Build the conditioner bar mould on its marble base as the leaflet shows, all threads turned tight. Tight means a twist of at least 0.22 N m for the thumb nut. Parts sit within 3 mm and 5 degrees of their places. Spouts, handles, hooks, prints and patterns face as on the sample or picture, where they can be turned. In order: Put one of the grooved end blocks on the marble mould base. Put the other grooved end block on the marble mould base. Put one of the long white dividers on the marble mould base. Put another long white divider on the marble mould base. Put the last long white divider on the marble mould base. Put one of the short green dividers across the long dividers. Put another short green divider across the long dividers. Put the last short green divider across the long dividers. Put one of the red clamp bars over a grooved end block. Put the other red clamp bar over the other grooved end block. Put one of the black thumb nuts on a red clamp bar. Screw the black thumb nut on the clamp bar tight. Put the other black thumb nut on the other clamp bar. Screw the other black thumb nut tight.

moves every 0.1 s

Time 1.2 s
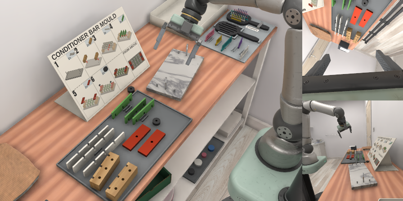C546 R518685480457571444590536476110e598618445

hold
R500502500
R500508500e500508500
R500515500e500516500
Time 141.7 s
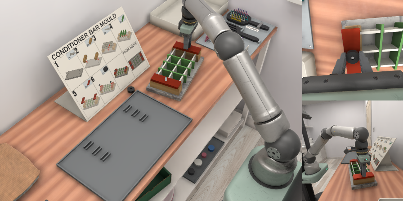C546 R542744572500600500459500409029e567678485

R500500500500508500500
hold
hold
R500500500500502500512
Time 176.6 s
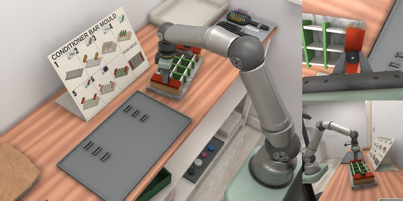C546 R516744516500600500476500403029e570657449

R500500500500509500500
R500500500500506500500
R500500500500504500500
hold
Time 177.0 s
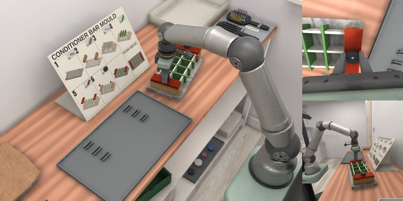C546 R516744516500600500470500404029e570657449

hold
R500500500500502500513
hold
hold
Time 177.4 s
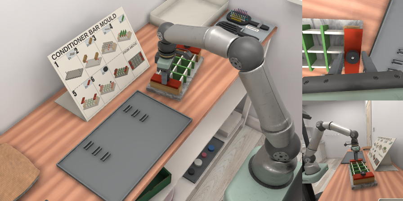C546 R517744516500600500469500405042e570657449

hold
hold
hold
R500489500500501500518
R500477499
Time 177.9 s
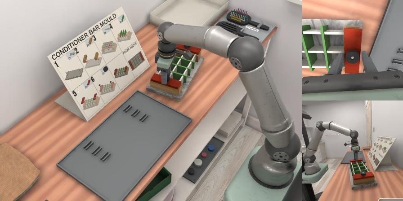C546 R516743516500600500468500405056e571657449

R503466497
R506460495
R513456489
R518457483
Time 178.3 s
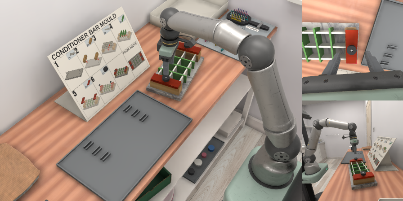C546 R519726513500600500468500405060e578653446

R521464480
R521475482
R517483486
R511489490
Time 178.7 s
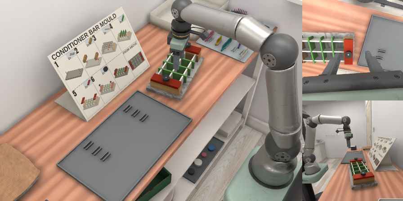C546 R528713506500600500468500405060e590648440

R505495495
hold
R500500500
hold
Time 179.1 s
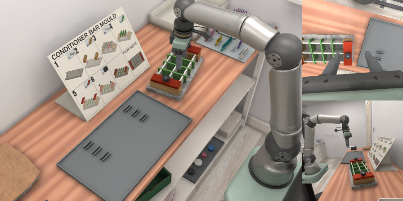C546 R530712504500600500468500405060e592647440

hold
hold
hold
hold
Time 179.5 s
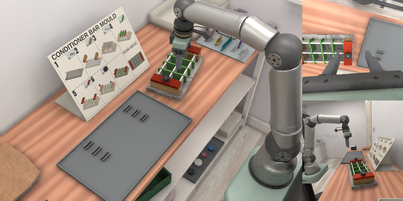C546 R530712504500600500468500405060e592647440

hold
hold
hold
hold
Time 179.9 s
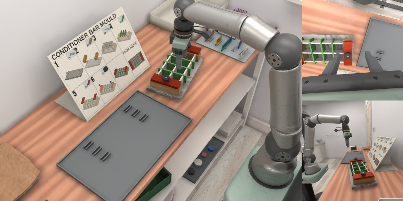C546 R530712504500600500468500405060e592647440

done
